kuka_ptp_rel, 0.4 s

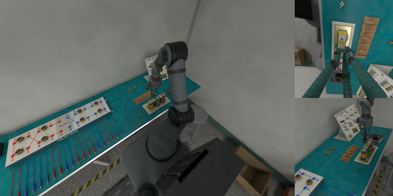R joints 75 -59 29 115 -10 41 13, 423 -245 148, 1 1 -100, 66 76 1, 17. Torso joints 802. Camera 1 125 829, 50 -35 -79, -58 -82 0

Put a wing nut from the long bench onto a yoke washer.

PTP_REL {A1 4.04, A2 1.57, A3 3.59, A4 -4.42, A5 -0.53, A6 0.72, A7 -16.76}
GRIP(0.0)
SET_torso({t1 -0.9})
